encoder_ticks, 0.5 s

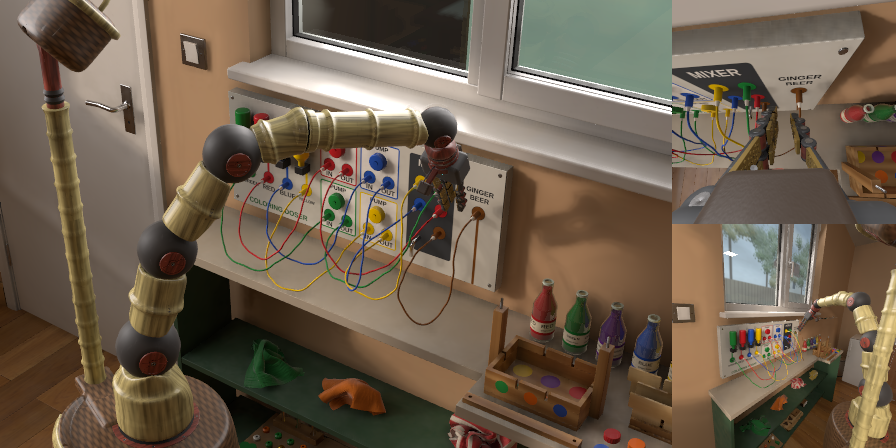R joints 14 15 12 70 24 62 -44, 747 -75 306, 44 27 -86, 39 -92 -8, 20. Torso joints 21. Base. Camera -513 -1530 1346, 47 73 -50, 84 -54 0
2208,2213,2179,2848,2325,2758,1552,20,21,0,0,2048

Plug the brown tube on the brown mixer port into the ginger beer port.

2112,2178,2172,2867,2219,2740,1675,20,21,0,0,2048
